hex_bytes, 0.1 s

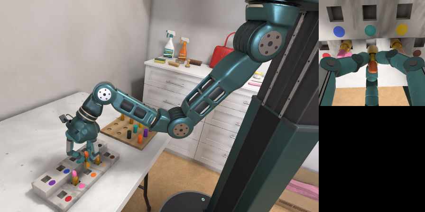R -196 455 444, 1 100 0, 84 -1 54, 10, tips 0 -12 152, 13 7 152, -11 6 152. Base. Camera 551, 6 46 89, 99 -12 0

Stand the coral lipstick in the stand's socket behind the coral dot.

7FC80483D800800800FFF800800800800800800800800800800800800
